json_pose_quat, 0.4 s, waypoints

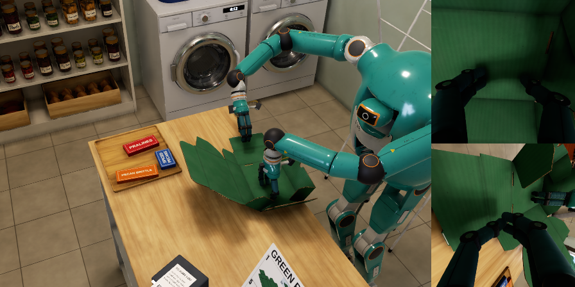R 491 -258 906, 15 69 -71, 10 70 71, 0, tips 0 -3 144, 12 6 146, -12 6 146. L 523 -12 869, 0 -1 -100, 16 99 -1, 59, tips 0 39 146, 12 -38 147, -12 -38 147. Base. Camera 1157 926 2044, -32 -69 -65, -91 41 0
{"right": {"position": [0.491, -0.258, 0.906], "rotation": [0.048, 0.075, 0.921, 0.380], "gripper": 0.000, "thumb": [0.000, -0.003, 0.144], "index": [0.012, 0.006, 0.146], "middle": [-0.012, 0.006, 0.146]}, "left": {"position": [0.523, -0.012, 0.869], "rotation": [0.001, -0.082, -0.997, 0.005], "gripper": 0.059, "thumb": [0.000, 0.039, 0.146], "index": [0.012, -0.038, 0.147], "middle": [-0.012, -0.038, 0.147]}, "base": [0.000, 0.000, 0.000]}

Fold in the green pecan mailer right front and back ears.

{"right": {"position": [0.575, -0.295, 0.889], "rotation": [0.116, 0.045, 0.920, 0.371]}, "left": {"position": [0.523, -0.011, 0.860], "rotation": [0.003, -0.080, -0.997, 0.000], "gripper": 0.065, "index": [0.012, -0.041, 0.147], "middle": [-0.012, -0.044, 0.147]}}
